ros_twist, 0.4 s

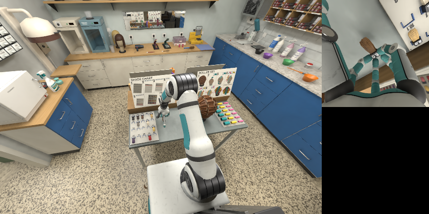R 633 30 73, 11 -2 -99, 99 -11 11, 93, tips 0 -119 127, 17 -3 143, 13 18 146, -13 18 147, -17 -3 143. Base. Head -11 48. Camera 20 172 906, 65 -13 -75, -19 -98 0

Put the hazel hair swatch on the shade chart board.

twist: {linear: {x: 0.111, y: 0.205, z: -0.023}, angular: {x: -0.01, y: 0.00, z: 0.15}}
gripper: {position: 0.093}
thumb: {thumb_x: 0.000, thumb_y: 0.000, thumb_z: 0.000}
index: {index_x: 0.000, index_y: 0.000, index_z: 0.000}
middle: {middle_x: 0.000, middle_y: 0.000, middle_z: 0.000}
ring: {ring_x: 0.000, ring_y: 0.000, ring_z: 0.000}
little: {little_x: 0.000, little_y: 0.000, little_z: 0.000}
cmd_vel: {linear: {x: 0.000, y: 0.000}, angular: {z: 0.000}}
head: {pan: 0.00, tilt: 0.00}
